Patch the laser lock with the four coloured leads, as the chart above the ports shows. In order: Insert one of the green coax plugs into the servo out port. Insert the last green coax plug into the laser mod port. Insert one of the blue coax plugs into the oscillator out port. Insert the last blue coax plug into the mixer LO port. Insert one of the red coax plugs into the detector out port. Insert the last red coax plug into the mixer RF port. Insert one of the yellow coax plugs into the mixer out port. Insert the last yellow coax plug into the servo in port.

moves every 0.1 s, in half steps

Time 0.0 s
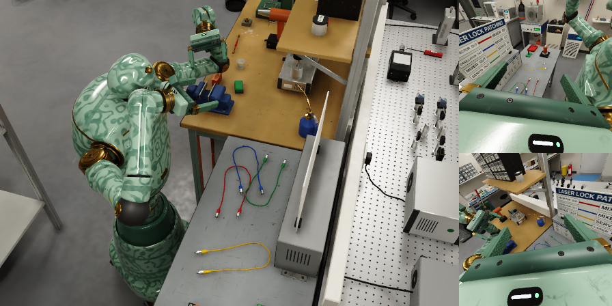C548 R475722519575528560560508420110e428756434 L473748587513527405403524494110e477802661

hold
B501496500
B505484500
R498500496 L498498496 B509469500
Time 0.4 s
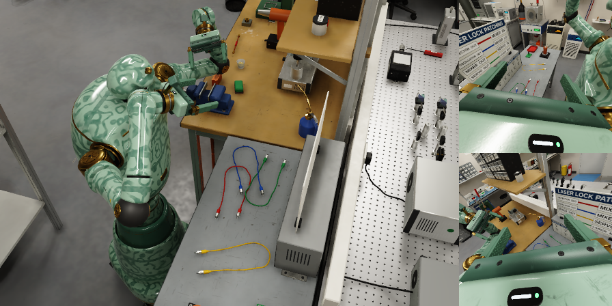C548 R475722517575528559560508420110e428756431 L473749585513527405403524494110e477802658

L499498487 B513456500
B515448500
B516445500
B515447500
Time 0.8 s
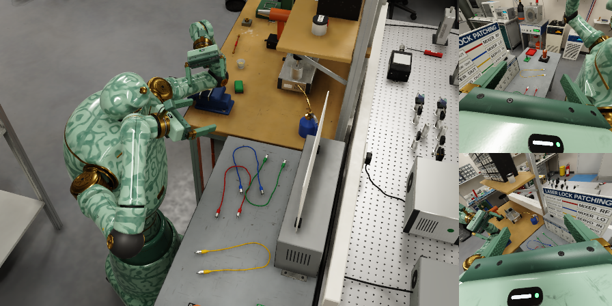C548 R475722492575528560560509420110e427756410 L473748560513527405403524494110e477802637

B513454500
B510466500
B506480500
hold
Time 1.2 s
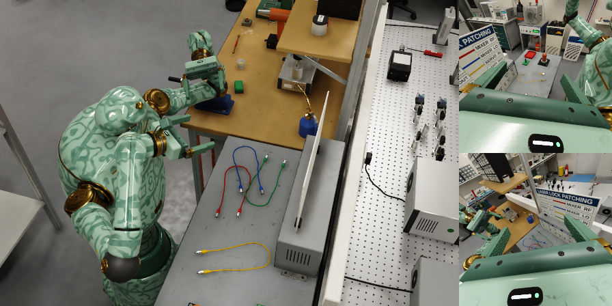C548 R475722478575528560560509421110e427756394 L472748546513528405403524494110e476802621

hold
R499498507
hold
hold
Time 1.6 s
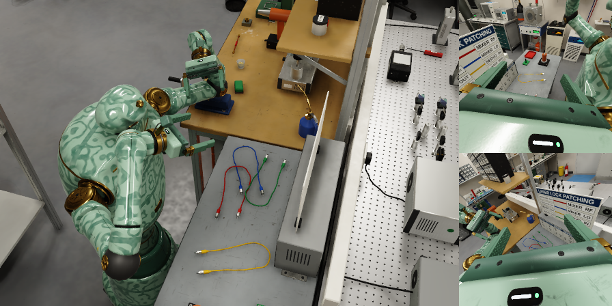C548 R475722479575528560560509420110e427756394 L472748547513527405403524494110e476802621

hold
hold
L508500499500500500460
L523500492500498500460
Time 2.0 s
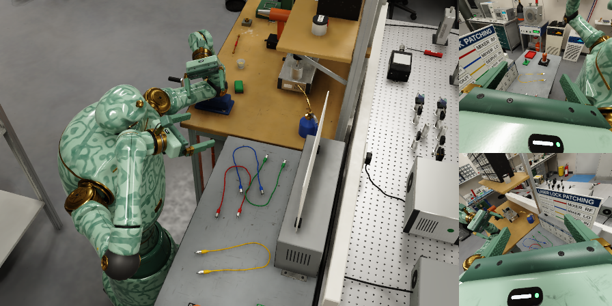C548 R475722480575528560560508420110e427756394 L474748547513528405403524494092e476802621

L548502485503494501460
L569506483503486501460
L586516482506470504467e492488512
L593524483510456507500e490480517
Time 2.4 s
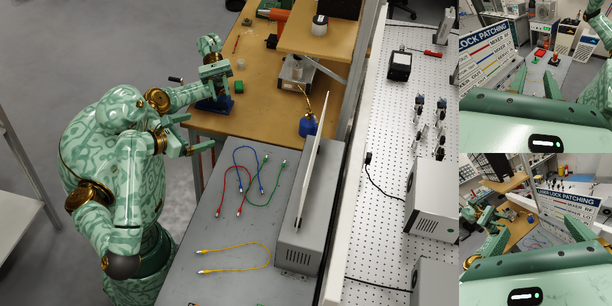C548 R475722479575528560560509420110e427756394 L489751543526532409404522481035e475801622

L588530487512448508500e488470523
L578534494511444510500e486464524
L567538499509444511500e490462517
L563540503510444513500e500462509
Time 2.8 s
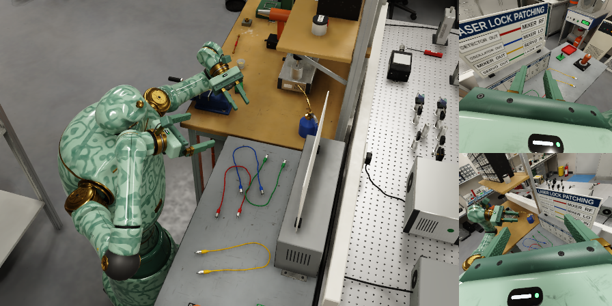C548 R475722479575528560560509420110e427756394 L504758542552540425415518451035e473794626

L555546506508444514500e506466499
L552550510507442512500e512468493
L547554512506442513500
L542554512504444514500
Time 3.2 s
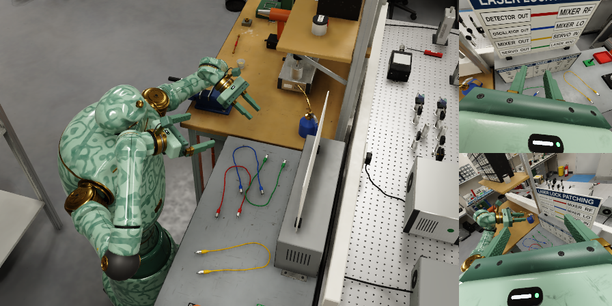C548 R475722479575528560560509420110e427756394 L516770544574551457443514419035e476788625

L539558514503444516500e521462482
L535562515501444517500e517456484
L529562516500446515500e513448485
L524562516498448514500e509436485
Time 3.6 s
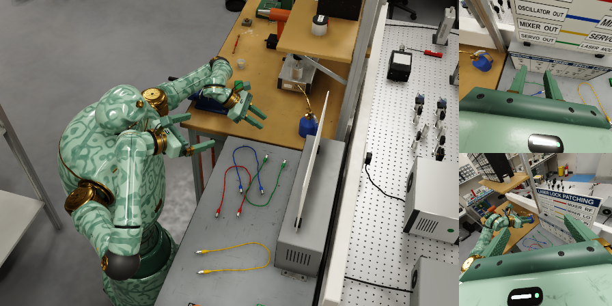C548 R475722479575528560560509420110e427756394 L524783547579560488477510403035e479779621

L522564516498448514500e509426481
L521568517496446517500e510428469
L518572521496446517500e516444462
L516574521496446515500e523470457
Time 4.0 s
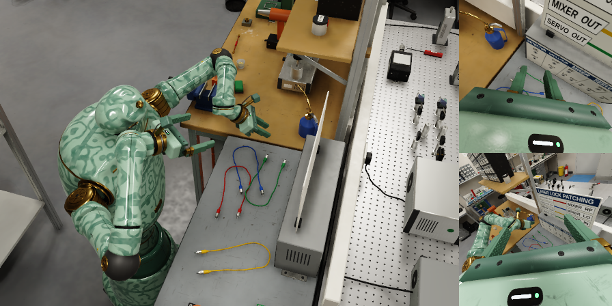C548 R475722479575528560560509420110e427756394 L528797551572568516516507401035e482766616

L517574519493444514500e528488455
L514576518491444515500e527494453
L513576519491444515500e525502458
L514574516490446513500e524508459
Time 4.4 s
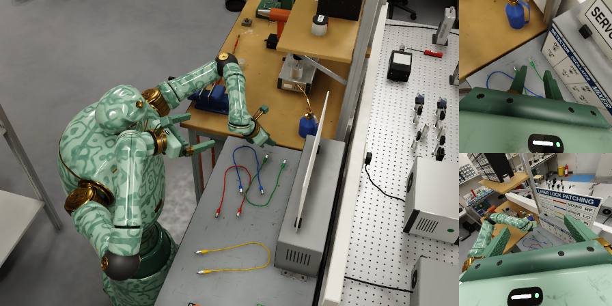C548 R475722479575528560560509420110e427756394 L532813555554576538553504416035e487764607

L514574516490446511500e522510460
L514574516489446509500e520516465
L515576515488446507500e519520468
L519578513487446506500e519536470
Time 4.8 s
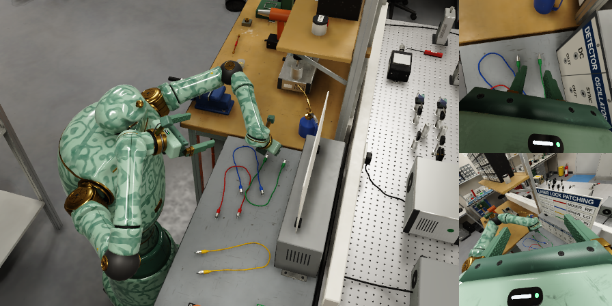C548 R475722479575528560560509420110e427755394 L536829559532582548582502443035e492767599

L527584512489454505500e516550478
L534588513490464502500
L536578513494478501500
L531564510
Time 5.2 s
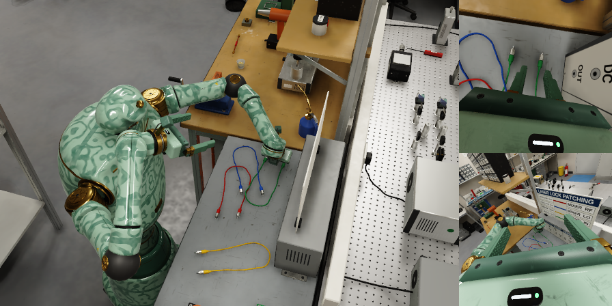C548 R475722479575528560560509420110e427756394 L543846561519585549593501464035e495778594

L524544505
L516528502499502498500
L509512500
hold
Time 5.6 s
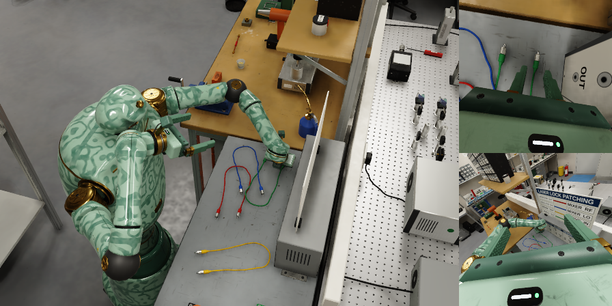C548 R475722479575528560560509420110e427756394 L546852562519585549593500463035e496783592

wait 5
L500498500
hold
hold
L501502508
L505508517
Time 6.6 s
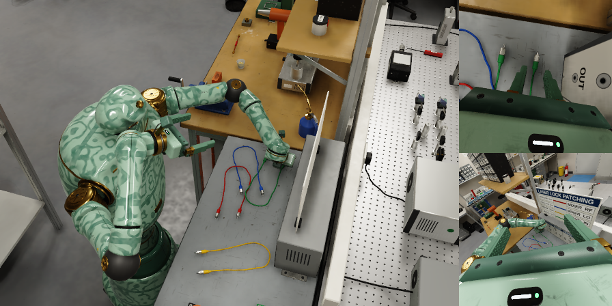C548 R475722479575528560560509420110e427756394 L547852562519585549593500463035e496783592

L509518525
L510524528
L509530525
L505532517
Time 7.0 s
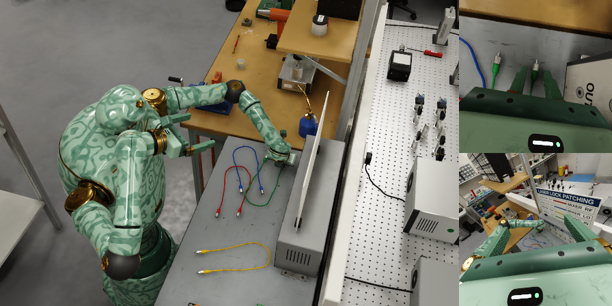C548 R475722479575528560560509420110e427756394 L549858568519585549593500463035e495786594

L501524508
L499514503
L500506500
hold
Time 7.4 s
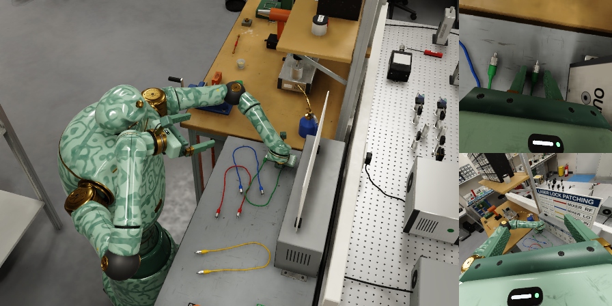C548 R474722479575528560560509420110e427756394 L549860568520585549593500463034e495788594

hold
hold
L498502501500498500466
L498500501
hold
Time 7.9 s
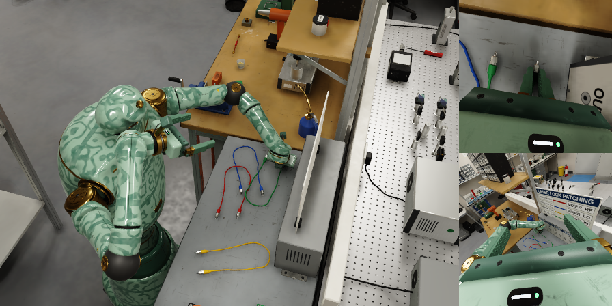C548 R475722479575528560560509420110e427756394 L549860568519585549593500464012e495788594

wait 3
L500500500
hold
hold
L495490502
L487478501500502500500
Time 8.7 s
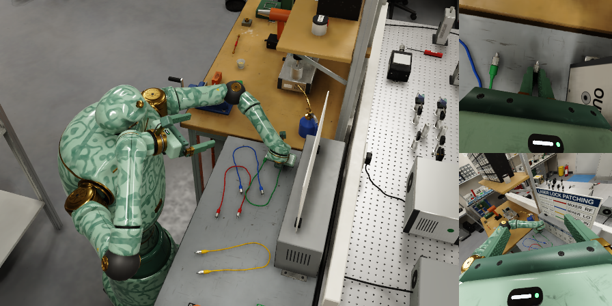C548 R475722479575528560560509420110e427756394 L548859569519585549593500463012e495788595

L476462491500508500500
L465448476500514500500
L464448457500530500500
L468454438500544500500
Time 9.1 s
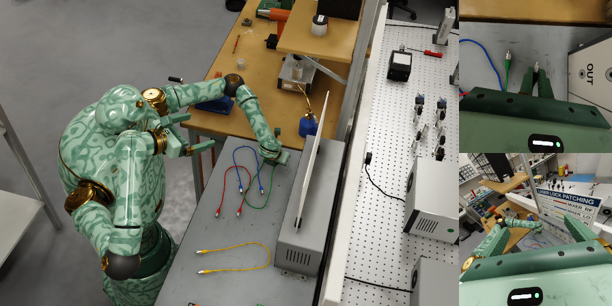C548 R475722479575528560560509420110e427756394 L542850562527585545586500449012e494782598

L471464419500552500500
L471472404498554501500
L470480397498554501500
L470486393498552501500
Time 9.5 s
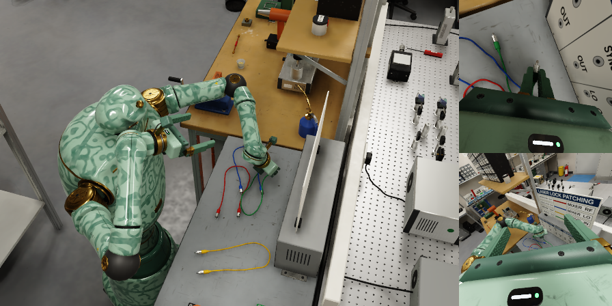C548 R475722479575528560560509420110e427756394 L536844542542585532560501420012e495778593

L472492392497550499500
L473494389497548499500
L476498390498548501500
L476502390498548501500
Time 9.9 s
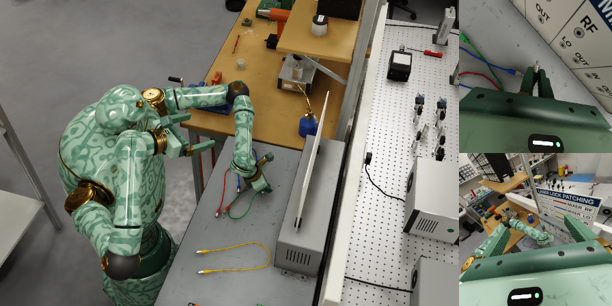C548 R475722479575528560560509420110e427756394 L531844521550585517532501405012e498778582

L477504388497550499500
L477506388497550499500
L479508393497552499500
L485508402497550499500
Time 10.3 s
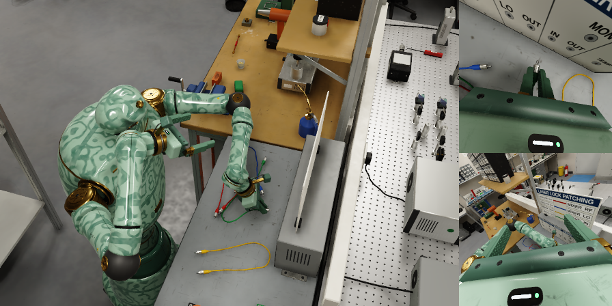C548 R475722479575528560560509420110e427756394 L526845495552585496491501400012e499780569

L492508416496542500500
L497508434498532501500
L505510456498518501500
L509506476
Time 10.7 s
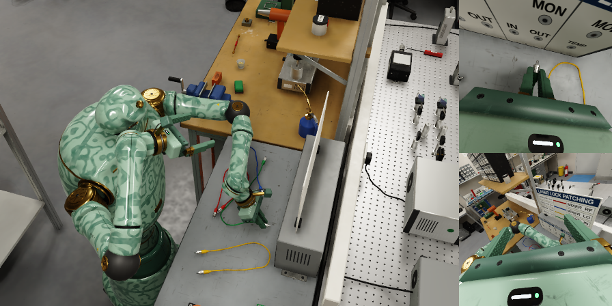C548 R475722479575528560560509420110e427756394 L526847482550585485472500404012e499784562

L508504492
hold
hold
L498498501
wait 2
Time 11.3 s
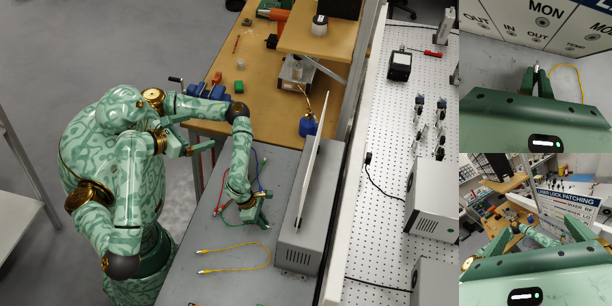C548 R475722479575528560560509420110e427756394 L527848482550585485472500404012e498784561

L512500501
L524502500
L531502502
L531500502
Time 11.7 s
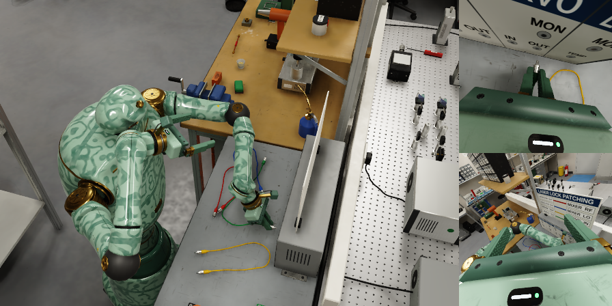C548 R475722479575528560560509420110e427756394 L532848482550585485472500404012e498785561

L527500501
L524500500
L519500498
L515498495
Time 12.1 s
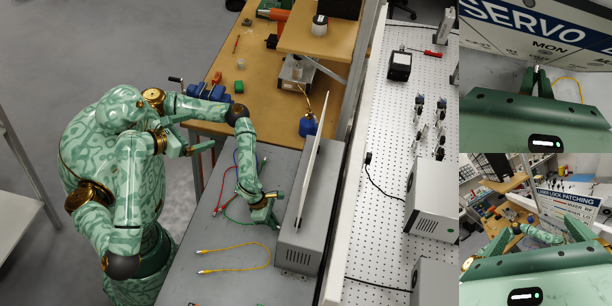C548 R475722479575528560560509420110e427756394 L537848482550585485472500404012e498786560

L515498495
L515500495499500498500
L518500496498500495500
L522500495
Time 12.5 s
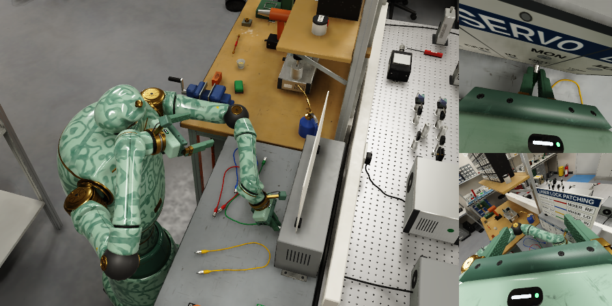C548 R474722480575528560560508420110e427756394 L538848481550585485472500404012e498787559

L525502493499500494500
L525502493499500492500
hold
L522502495
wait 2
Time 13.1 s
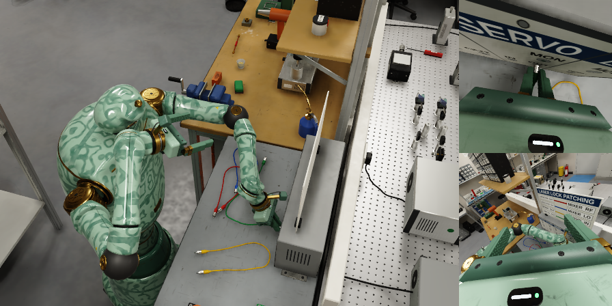C548 R474722480575528560560508420110e427756394 L539848481551585486472501404012e498787559

L514502496498500496500
L506500499499500498500
L500498500500500500500e501490502
L496498502
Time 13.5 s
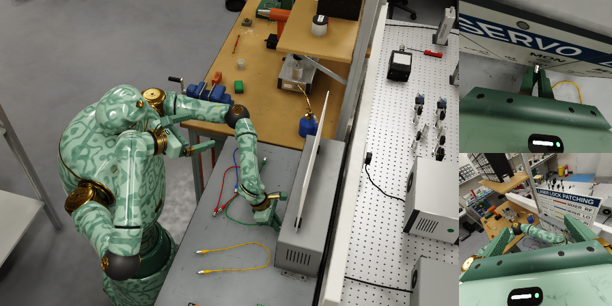C548 R475722479575528560560509420110e427756394 L539848481551585486472500404012e498786559

L496498500500500500500
hold
hold
L496498500499500503522
hold
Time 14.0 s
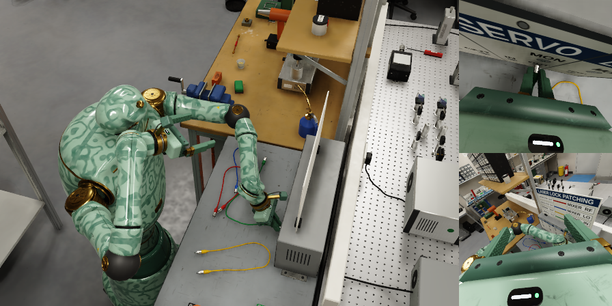C548 R475722479575528560560509420110e427756394 L539848481550585486472500404018e498786559

L496498502500500500500
hold
hold
hold
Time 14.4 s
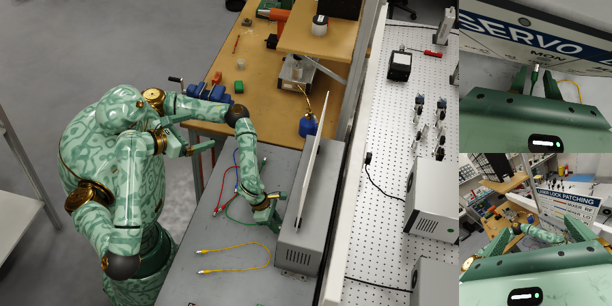C548 R475722479575528560560509420110e427756394 L538848481550585486472500404034e498786559

L491494504
L478490510
L464482522500496500500
L454476540500490500500
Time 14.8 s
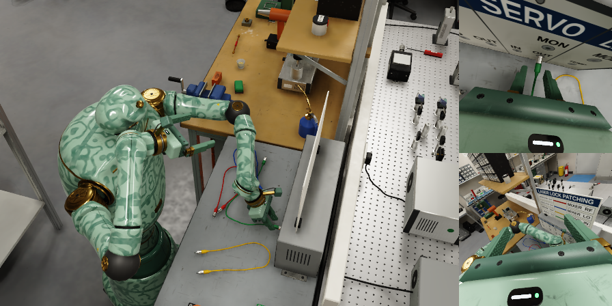C548 R475722479575528560560509420110e427756394 L533846484551585486474500403034e499784562

L454474564502474499500
L461476585503458501500
L474482599503448501500
L483488606503444501500
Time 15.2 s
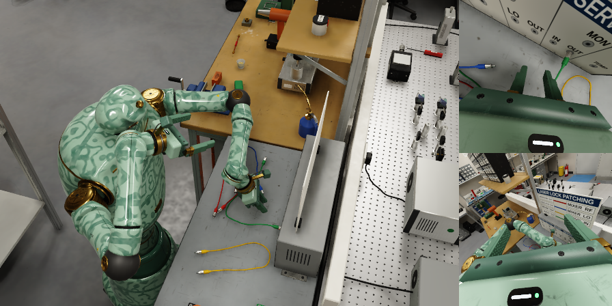C548 R475722479575528560560509420110e427756394 L526841502553585502504500400034e499778571

L491492613503442501500
L494496616503444501500
L499498616503444501500
L502502613503444501500e489478551
